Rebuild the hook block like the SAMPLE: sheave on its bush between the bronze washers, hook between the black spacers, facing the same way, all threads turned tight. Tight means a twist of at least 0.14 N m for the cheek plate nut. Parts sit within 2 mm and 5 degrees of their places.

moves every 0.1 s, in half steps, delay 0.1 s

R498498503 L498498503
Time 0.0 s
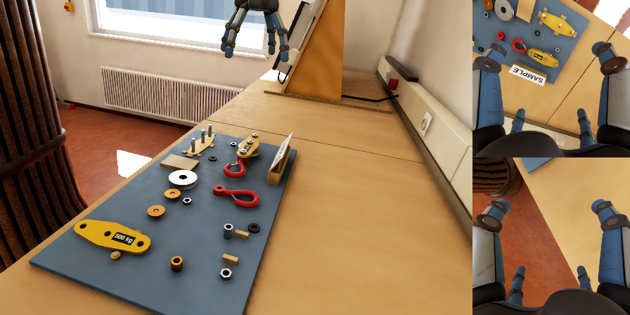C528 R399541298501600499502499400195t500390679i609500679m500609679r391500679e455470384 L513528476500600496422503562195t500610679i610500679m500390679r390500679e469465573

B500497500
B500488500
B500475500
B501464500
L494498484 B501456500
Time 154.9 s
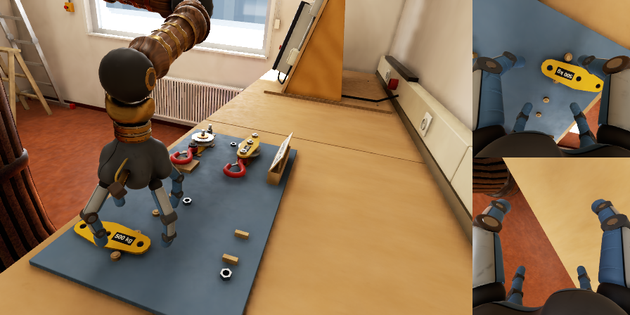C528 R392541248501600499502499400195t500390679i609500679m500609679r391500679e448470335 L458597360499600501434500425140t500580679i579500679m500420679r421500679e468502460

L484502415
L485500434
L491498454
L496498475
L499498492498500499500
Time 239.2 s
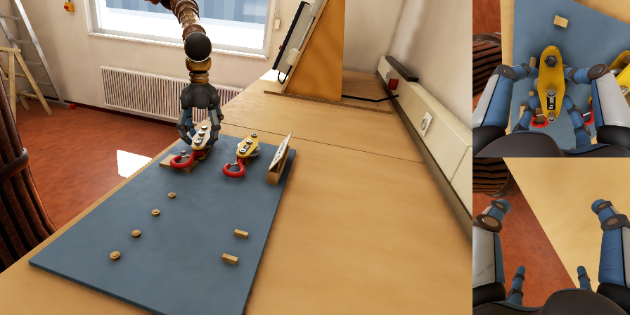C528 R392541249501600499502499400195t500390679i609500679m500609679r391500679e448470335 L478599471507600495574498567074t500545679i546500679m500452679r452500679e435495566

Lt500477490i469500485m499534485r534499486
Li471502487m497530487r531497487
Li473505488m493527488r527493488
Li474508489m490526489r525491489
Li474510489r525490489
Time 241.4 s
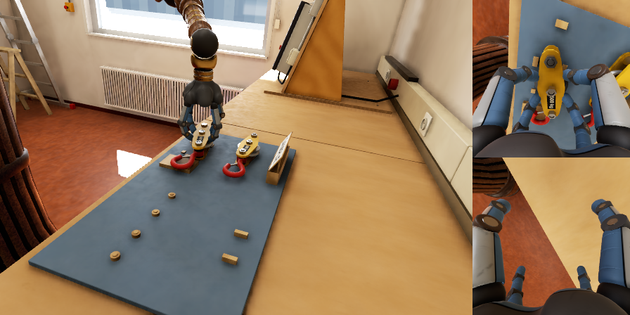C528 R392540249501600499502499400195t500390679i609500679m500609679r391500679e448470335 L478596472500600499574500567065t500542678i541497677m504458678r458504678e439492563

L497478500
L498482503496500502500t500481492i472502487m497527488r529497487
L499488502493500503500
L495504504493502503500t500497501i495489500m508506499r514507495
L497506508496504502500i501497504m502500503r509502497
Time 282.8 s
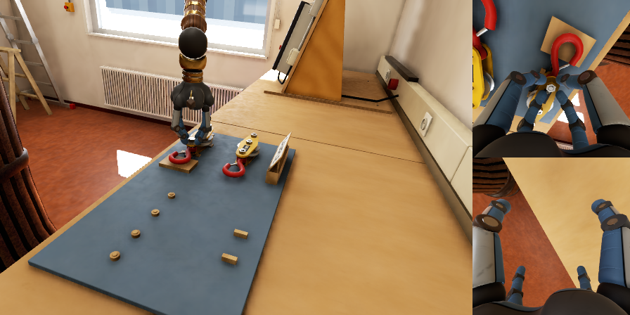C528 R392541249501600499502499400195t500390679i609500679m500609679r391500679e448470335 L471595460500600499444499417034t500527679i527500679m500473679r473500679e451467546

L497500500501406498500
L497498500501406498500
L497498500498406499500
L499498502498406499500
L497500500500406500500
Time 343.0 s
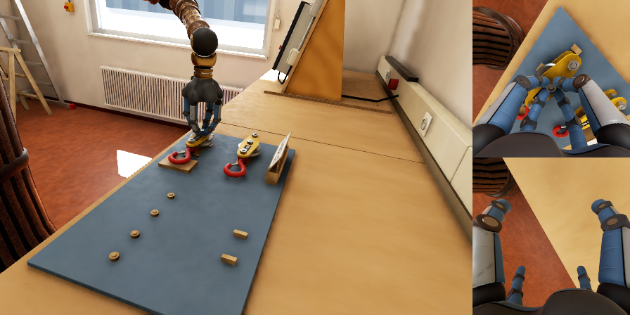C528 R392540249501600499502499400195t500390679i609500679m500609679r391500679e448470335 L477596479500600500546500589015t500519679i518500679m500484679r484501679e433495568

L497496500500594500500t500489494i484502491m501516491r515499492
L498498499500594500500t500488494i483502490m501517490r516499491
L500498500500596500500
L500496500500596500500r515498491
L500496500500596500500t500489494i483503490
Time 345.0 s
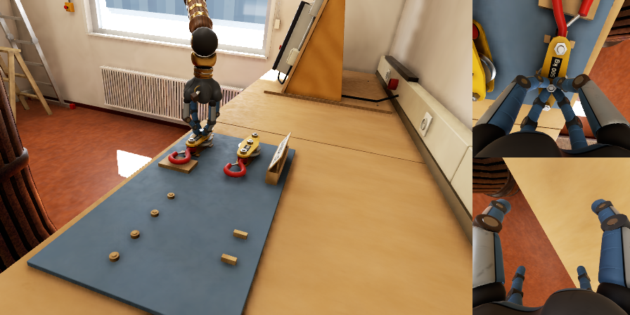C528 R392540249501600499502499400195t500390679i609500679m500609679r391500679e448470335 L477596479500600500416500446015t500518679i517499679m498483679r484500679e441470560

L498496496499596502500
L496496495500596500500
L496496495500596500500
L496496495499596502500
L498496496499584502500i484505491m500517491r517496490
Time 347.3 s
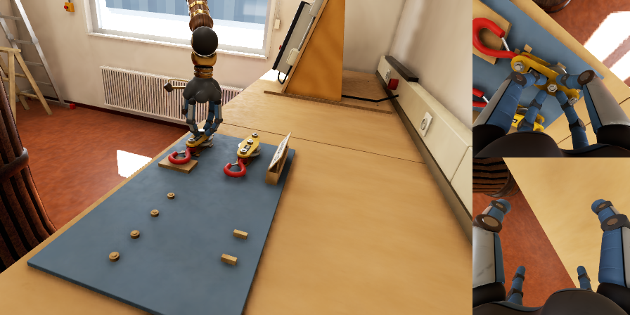C528 R392541249501600499502499400195t500390679i609500679m500609679r391500679e448470335 L477595478500600500408500539033t500527679i526500679m500474679r473500679e442465557

L497500500500406500500
L497498500500406500500
L499498502501406498500e497522508
L497498500501406498500
L496500499500406500500
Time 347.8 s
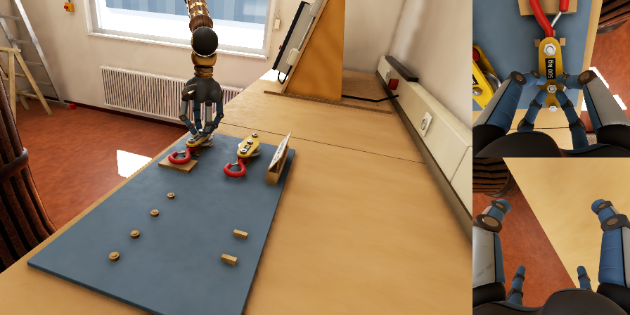C528 R392541249501600499502499400195t500390679i609500679m500609679r391500679e448470335 L477595479500600500413500452033t500527679i526500679m500474679r473500679e441469559

L497498500500406500500
L499498502500406500500
L498498499500406500500
L497500500501406498500
L497500500501406498500
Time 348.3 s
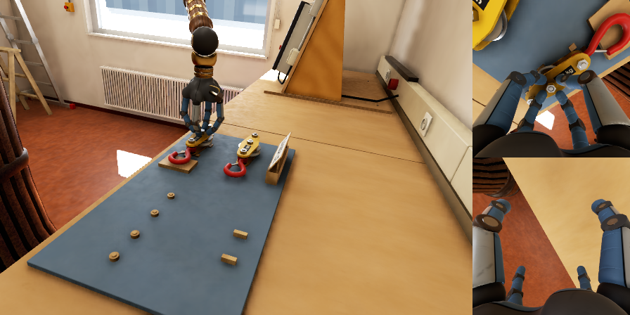C528 R392541249501600499502499400195t500390679i609500679m500609679r391500679e448470335 L477595478500600500485500401033t500527679i526500679m500474679r473500679e440474562

L498498499500406500500
L498498499500406500500
L497500500501406498500
L497500500501406498500
L497498500500406500500
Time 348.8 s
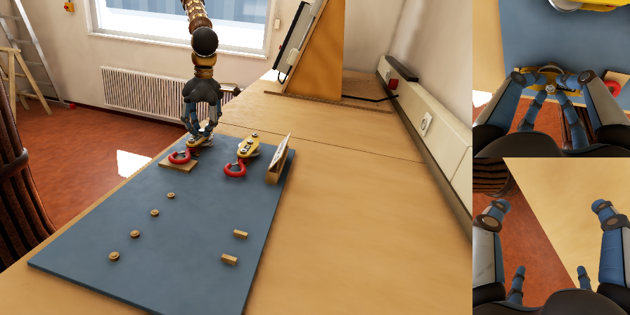C528 R392541249501600499502499400195t500390679i609500679m500609679r391500679e448470335 L477596478500600500568500427033t500527679i526500679m500474679r473500679e438478564

L497498500500406500500
L497500500501406498500e494530508
L497500500501406498500
L498498499500406500500
L498498499500406500500
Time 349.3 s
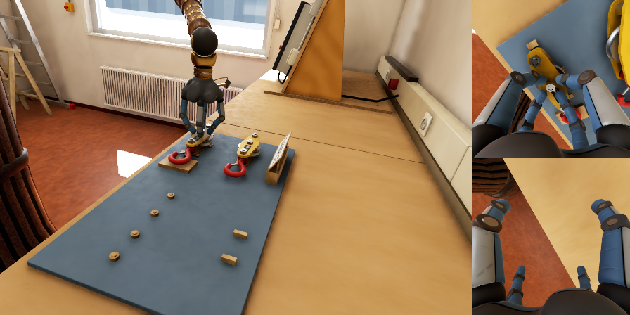C528 R392540249501600499502499400195t500390679i609500679m500609679r391500679e448470335 L477596479500600500600500509033t500527679i526500679m500474679r473500679e436485566

L497500500501406498500
L497498500501406498500
L497498498500420500500
L498500499500458500500
hold
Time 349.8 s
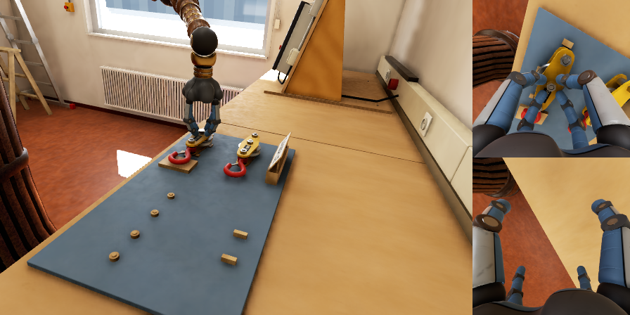C528 R392540249501600499502499400195t500390679i609500679m500609679r391500679e448470335 L477595479500600500557500582033t500527679i526500679m500474679r473500679e434492568

hold
L497498500t500498500i498500500m500502500r501500500
Lt500495500i495500500m500505500r504500500
L497498500500500500500m500505500
Lt500495500i495500500m500506500r505500500
Lt500495500i494500500m500506500r505500500
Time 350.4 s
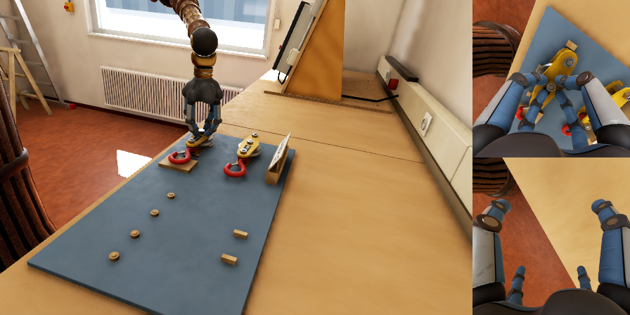C528 R392541249501600499502499400195t500390679i609500679m500609679r391500679e448470335 L477596478500600500554500584026t500523679i523500679m500477679r475500679e434493568

Lt500495500i494500500m500506500r505500500
Lt500497500i499500499m500506499r505500500
Lt500501500m500506500r505500500
Lt500501499m500501499r505500500
Lt500497499i496500499m500503498r502500499
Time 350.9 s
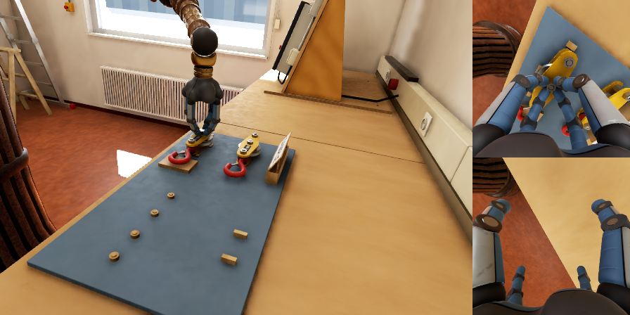C528 R392540249501600499502499400195t500390679i609500679m500609679r391500679e448470335 L477595479500600500553500584017t500520680i521500679m500483680r481500679e434493568

Lt500491497i490500496m500508495r507500496
Lt500489495i486500493m500513493r510500493
L497498500500502500500r510501494
L498498499500532500500
L498498499500572500500t500491495m501513493r510502494
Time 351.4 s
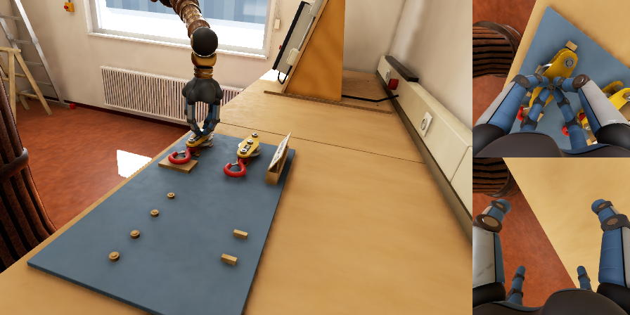C528 R392540249501600499502499400195t500390679i609500679m500609679r391500679e448470335 L477596479500600500554500584014t500518679i519499679m500484679r483499678e434493568

L498498499500590500500t500490495i486501493m501514492r512501494
L498498499500594500500t500489494i485502492m501516491r513501493
L498498499500594500500t500488493i484502491m501517490r514502492
L498498499500594500500
L500498500498596499500t500488494i483501491
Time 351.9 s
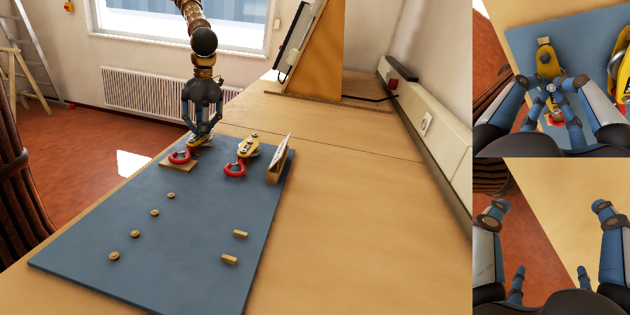C528 R392540249501600499502499400195t500390679i609500679m500609679r391500679e448470335 L477596479500600501598500520014t500518679i519499679m500484679r484499678e436486566

L500496500497596500500m502517490
L500496497500594500500
L500496497500594500500
L500496497500594500500
L500496497498594499500
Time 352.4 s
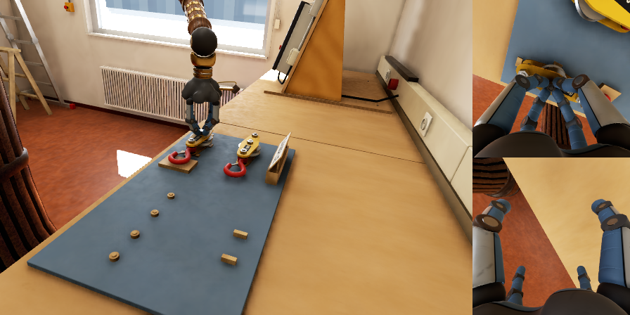C528 R392540249501600499502499400195t500390679i609500679m500609679r391500679e448470335 L477596479500600501575500434014t500517679i519499679m500484679r484499678e438479564

L500496497497594500500e506490492
L500496497499596502500
L500496497500596500500
L498496496500594500500
L498496496500594500500i485503492m504518490
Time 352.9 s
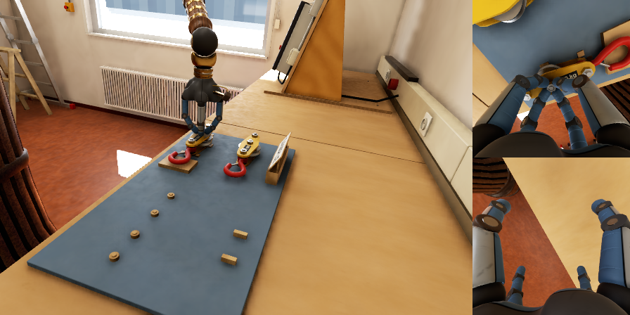C528 R392540249501600499502499400195t500390679i609500679m500609679r391500679e448470335 L477596479500600500494500400014t500517679i518499678m499484679r483499678e440474562

L498496496500594500500
L498496496497594500500
L498496496499596502500
L498496496500596500500
L498496496500594500500
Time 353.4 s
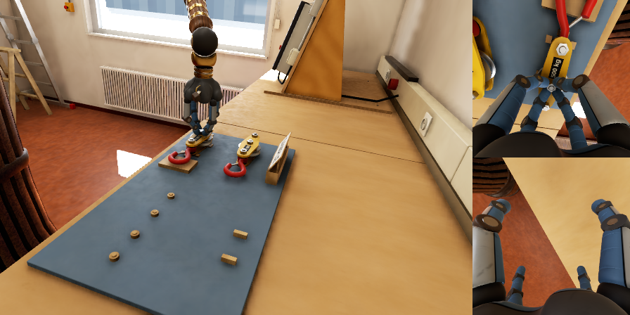C528 R392540249501600499502499400195t500390679i609500679m500609679r391500679e448470335 L477596479500600500418500443014t500518679i518499679m499484679r483499678e441469560

L498496496500592500500
L498496496500566500500
L497496498500528500500
hold
Li485501492m505517490r515503491
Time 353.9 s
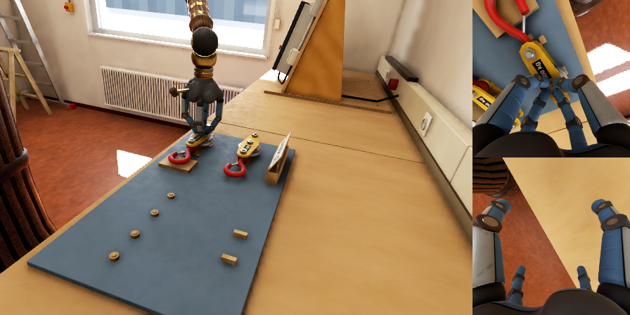C528 R392540249501600499502499400195t500390679i609500679m500609679r391500679e448470335 L477596479500600500400500506014t500518679i518500679m499484679r483499678e442466558

Lt500489494i486501493m504516491r514503492
Lt500495497i494501497m502507496r506501497
Lt500501500i500501500m499500500r499500500
Lt500501500i501500500m500499500r499500500
Lt500501500i502500500m500498500r498500500
L497498498t500502499i502500499m501498499r499500499
Lt500504499i504500499m501496499r497500499
Lt500507500i507500500m501490499r492501499
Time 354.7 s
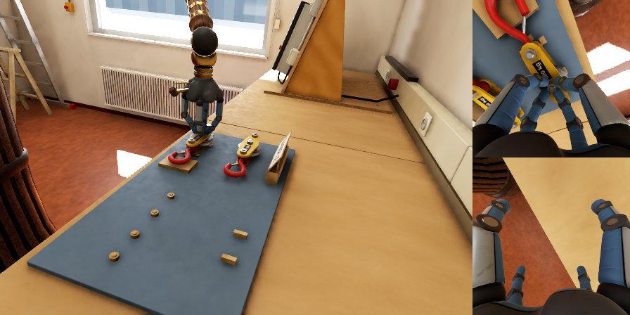C528 R392540249501600499502499400195t500390679i609500679m500609679r391500679e448470335 L477596479500600500400500506019t500520679i520500679m499482679r480499679e442466558

Lm501491500r492501499
Lm501494500r495501500
L497498500500498500500t500501500r499500501
L497498500500472500500
L497500500500434500500
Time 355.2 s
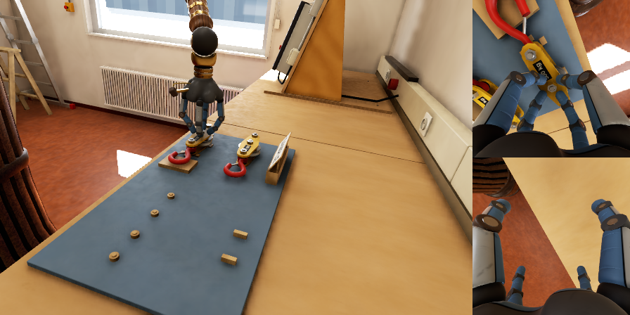C528 R392541249501600499502499400195t500390679i609500679m500609679r391500679e448470335 L477596478500600500400500505034t500527679i527500679m500473678r472500678e442466558

L497500500500410500500
L499498502500406500500
L499498502501406498500e497522508
L497498500501406498500
L496498499498406499500
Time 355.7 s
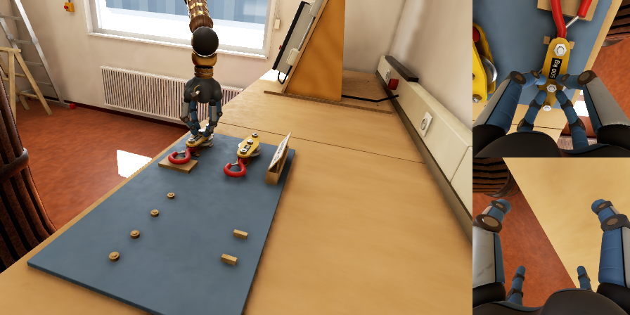C528 R392541249501600499502499400195t500390679i609500679m500609679r391500679e448470335 L477596479500600500426500433034t500527679i527500679m500473678r473500679e441470560

L498498499498406499500
L497500500500406500500
L497500500501408498500
L497500500501408498500
L498498499500406500500
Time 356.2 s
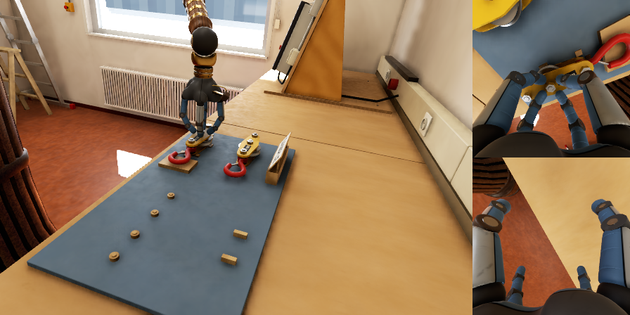C528 R392540249501600499502499400195t500390679i609500679m500609679r391500679e448470335 L477596479500600500507500400034t500527679i527500679m500473678r473500679e439474562

L498498499500406500500
L497498500500406500500
L497500500501406498500
L497498500501406498500
L497498500500408500500e494530508
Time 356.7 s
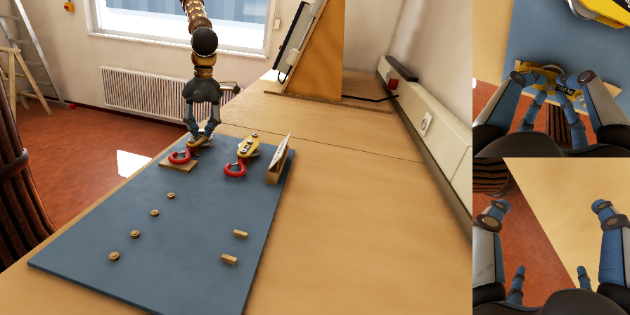C528 R392541249501600499502499400195t500390679i609500679m500609679r391500679e448470335 L477596479500600500583500444034t500527679i527500679m500473678r473500679e438479564

L498500499500408500500
L497500500501406498500
L497500500501406498500
L498498499500406500500
L498498499500406500500
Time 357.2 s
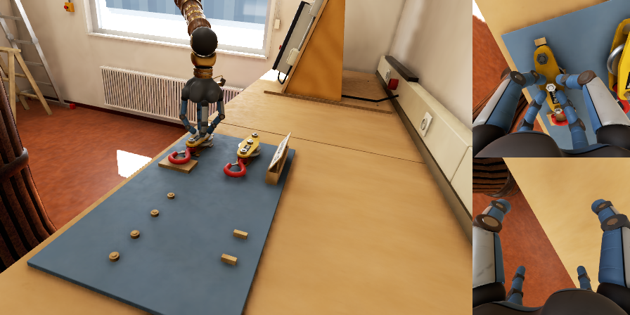C528 R392541249501600499502499400195t500390679i609500679m500609679r391500679e448470335 L477596479500600500595500530034t500527679i527500679m500473678r473500679e436486566

L497498500500408500500
L497500500500436500500
L497500500500474500500
hold
hold
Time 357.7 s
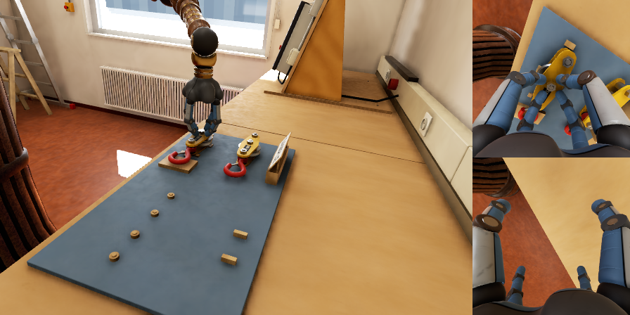C528 R392540249501600499502499400195t500390679i609500679m500609679r391500679e448470335 L477596479500600500557500582034t500527679i527500679m500473678r473500679e434492568

Lt500496500i496500500m500503501r504500500
L497498498t500494500i495500500m500504501r505500500
Lm500504500r505500500
L498498499500506500500t500494500i495500500m500506500r505500500
L497498500500542500500t500499500i495500500m500506500r505500500
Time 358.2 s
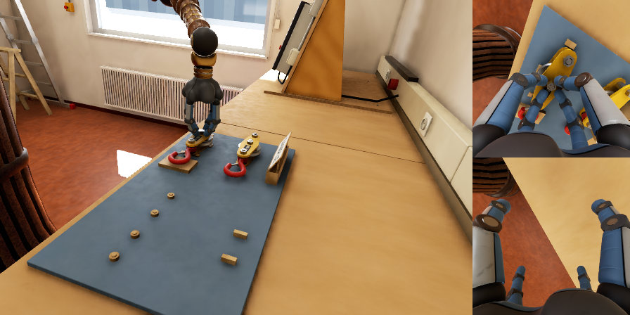C528 R392540249501600499502499400195t500390679i609500679m500609679r391500679e448470335 L477596478500600500558500582026t500522679i523500679m500477679r478500679e434492568

L497498500500578500500i495500500m500506500r505500500
L498498499500592500500i494500499m500506499r506500499
L498498499500594500500i499500499m500506499r506500499
L498498499498594499500i499501499m500501499r506500499
L500500500498592499500t500496498i493502496m500505497r505500497
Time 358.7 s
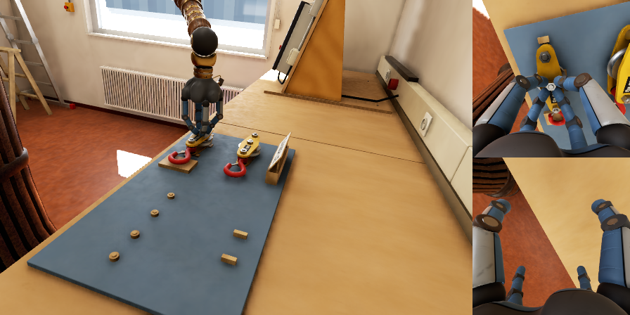C528 R392541249501600499502499400195t500390679i609500679m500609679r391500679e448470335 L477595478500600500598500520018t500521679i520498680m500483680r484500679e436486566

L499500502500592500500t500492496i486502493m500511493r510500494
L500498500500592500500t500488494i480503490m500517490r515500490
L500498500498592499500r516500490
L501498498498592499500t500491495
L501496498498592499500
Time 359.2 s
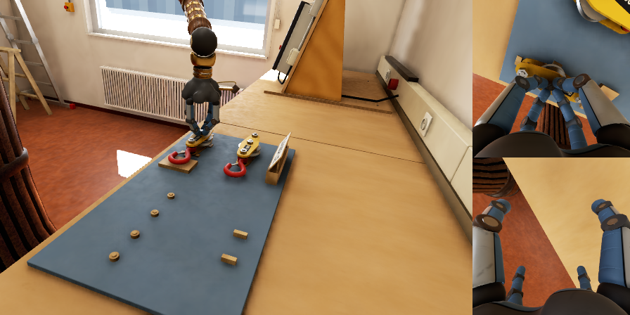C528 R392540249501600499502499400195t500390679i609500679m500609679r391500679e448470335 L476596479500600500577500436014t500517678i518496679m499484678r485501678e438480564

L501496498497594500500i482506491m502517491r516499491
L502496497499594502500e507490493
L501496496500592500500
L501496496498592499500i483507491r516498491
L501498496498592499500
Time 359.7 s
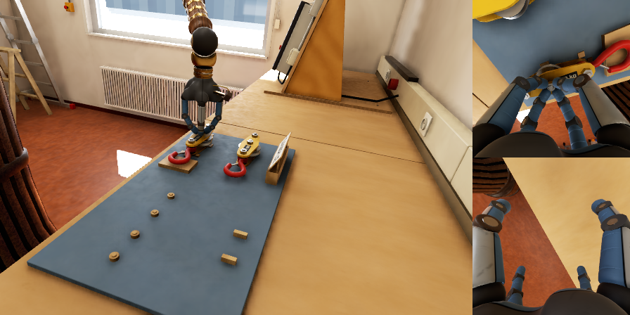C528 R392540249501600499502499400195t500390679i609500679m500609679r391500679e448470335 L476596479499600500499500400014t500517678i518495679m498484679r484501679e439475562

L500496493497592500500
L500496493497594500500
L500496493497594500500
L499496492498592499500i484508491m504517490r517497490
L499496492500592500500
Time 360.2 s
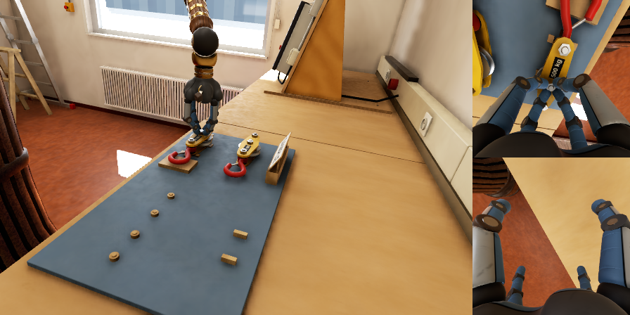C528 R392540249501600499502499400195t500390679i609500679m500609679r391500679e448470335 L477596479499600500422499438014t500518678i517496679m498484679r483500679e441470560

L497496493499594502500
L496496492497594500500
L496496492498588499500
L496496492500556500500
L496496492499520502500
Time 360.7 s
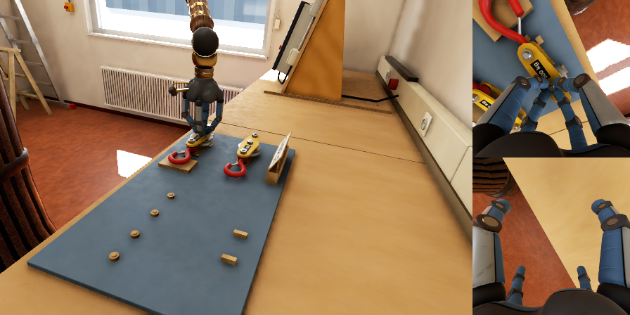C528 R392540249501600499502499400195t500390679i609500679m500609679r391500679e448470335 L477596479500600500401500517014t500518678i517497679m499485678r483500679e442466558

Lt499491495m503515491
hold
Lt499492496i487504493m502512493r514497492
Lt500497499i495502498m501505498r505499498
Lt500501500i501500500m500499500r499500500
L495496494500500500500t500501500m500499500r499500500
Lt500502499i502500499m500498499r499500499
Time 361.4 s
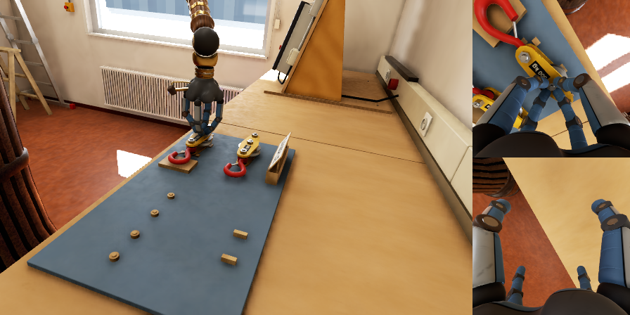C528 R392540249501600499502499400195t500390679i609500679m500609679r391500679e448470335 L477596479499600500402499521016t500519679i518497679m499484679r482501680e442466557

L495500497t500502500i503500500m500498500r500500499
Lt500505500i507500500m500494500r496500499
Lt500506500i508502500m501491500r493500498
Lt500504500i506502500r493499498
Lr496499499
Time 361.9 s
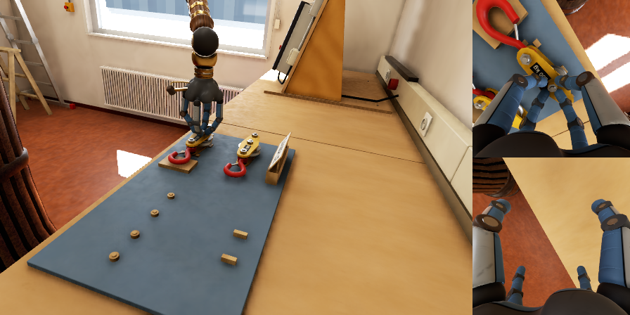C528 R392541249501600499502499400195t500390679i609500679m500609679r391500679e448470335 L477596478499600500402499521026t500524678i523497679m499479678r476501679e443466557

L497498500500496500500r499500501
L497498500500464500500i501501501r501500501
L499498502500426500500i500501500
L499498502501410498500i500501500
L497498500501408498500
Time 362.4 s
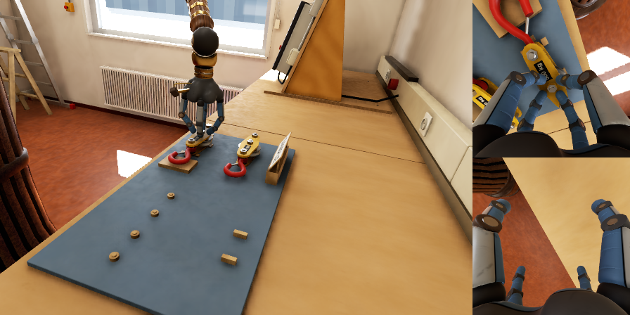C528 R392541249501600499502499400195t500390679i609500679m500609679r391500679e448470335 L477596478499600500400499493033t500526678i527500679m500473678r473500679e442467558

L497498500500408500500e495524511
L497500500500408500500
L497500500501408498500
L497498500501408498500
L498498499500406500500
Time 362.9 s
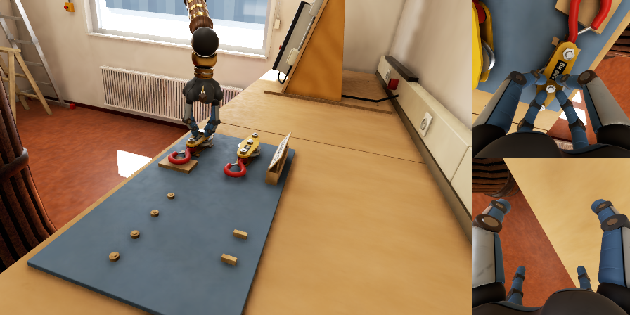C528 R392540249501600499502499400195t500390679i609500679m500609679r391500679e448470335 L477596478499600500443499418033t500526678i527500679m500473678r473500679e441471560

L498498499500406500500
L497500500501408498500
L497500500501408498500
L497498500500408500500
L497498500500408500500
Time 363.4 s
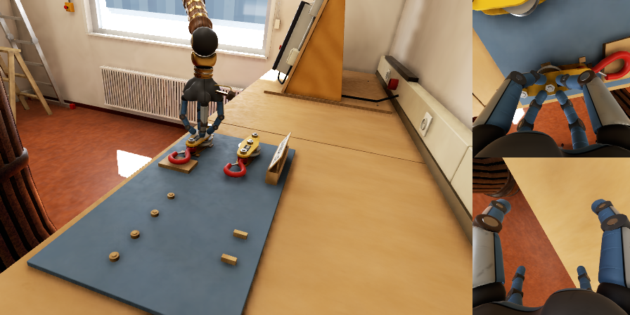C528 R392541249501600499502499400195t500390679i609500679m500609679r391500679e448470335 L477596478500600500529500404033t500526678i527500679m500473678r473500679e439476563

L497500500501408498500
L497500500501408498500
L498498499500408500500
L498498499500406500500
L497498500500406500500
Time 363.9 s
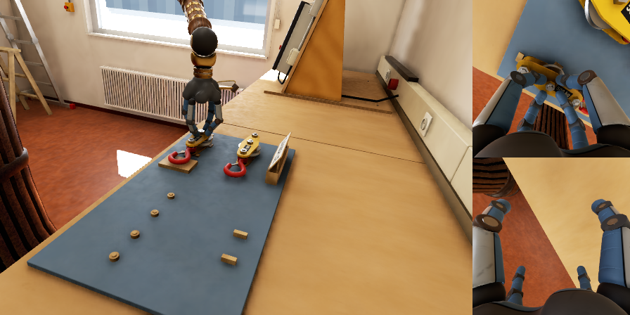C528 R392541249501600499502499400195t500390679i609500679m500609679r391500679e448470335 L477596478500600499592500462033t500526678i527500679m500473678r473500679e437481565

L497500500502408501500
L498500499503408500500
L498498499501408498500
L497498500500408500500
L497498500500408500500
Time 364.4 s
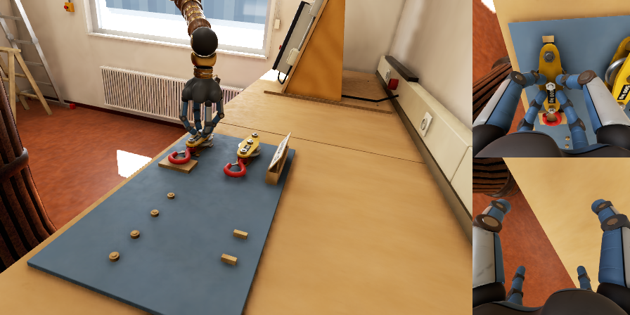C528 R392541249501600499502499400195t500390679i609500679m500609679r391500679e448470335 L477596478500600500587500548033t500526678i527500679m500473678r473500679e435487567

L498500499500436500500
L497500500500474500500
hold
hold
Lt500497501i496500500m500503501r504500500
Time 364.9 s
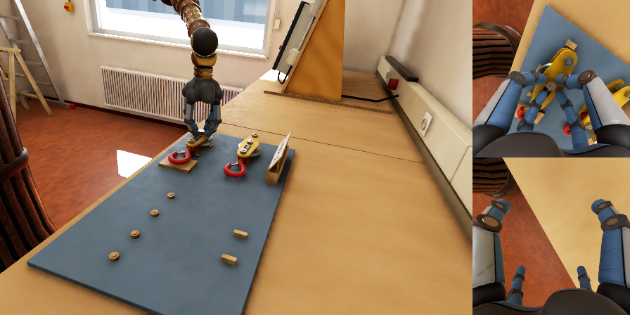C528 R392540249501600499502499400195t500390679i609500679m500609679r391500679e448470335 L477596478500600500556500583033t500526678i527500679m500473678r473500679e434491568

Lt500496501i495500500m500504501r505500500
Lt500495500i495500500m500504500r506500500
Lt500494500i494500500m500506500r506500500
Lt500494500i495500500m500506500r506500500
Lt500497500i494500500r506500500
